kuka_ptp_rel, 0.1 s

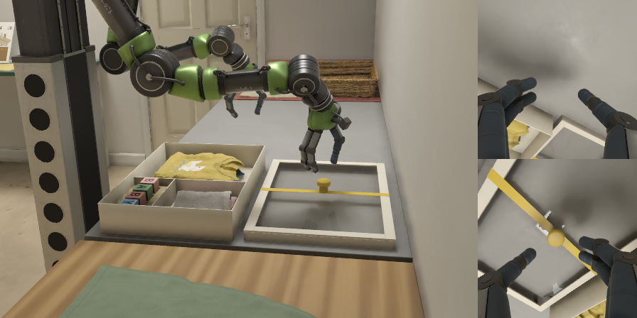R joints -6 23 72 30 -68 129, 646 -113 107, 0 0 -100, -62 -79 0, 60, tips 0 -39 145, 12 38 146, -12 38 146. L joints -2 -23 128 -21 -71 -147, 371 249 139, 0 0 -100, 86 50 0, 59, tips 0 39 145, 12 -37 146, -12 -37 146. Torso joints 729. Base. Camera 751 -1420 560, -22 92 -32, 97 23 -3

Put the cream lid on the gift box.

R: PTP_REL {A1 0.02, A2 0.03, A3 -0.06, A4 0.02, A5 0.01, A6 -0.03}
R: GRIP(60.8)
L: GRIP(59.2)
